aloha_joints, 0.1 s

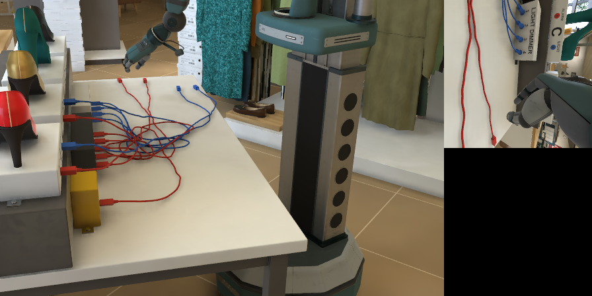R joints 43 48 121 -38 -63, 434 -386 104, -6 -68 -73, 99 4 -13, 11, tips 15 28 124, 15 65 125, 6 44 74. Torso joints 699. Base. Camera 1215 1303 628, -52 -75 -41, -83 56 2
[0.757, 0.835, 2.115, -0.656, -1.100, 0.11, 0.015, 0.028, 0.124, 0.015, 0.065, 0.125, 0.006, 0.044, 0.074, 0.699, 0.000, 0.000, 0.000]

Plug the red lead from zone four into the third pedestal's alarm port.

[0.864, 0.889, 2.073, -0.695, -1.048, 0.11, 0.015, 0.028, 0.124, 0.015, 0.066, 0.126, 0.006, 0.044, 0.075, 0.699, 0.000, 0.000, 0.000]
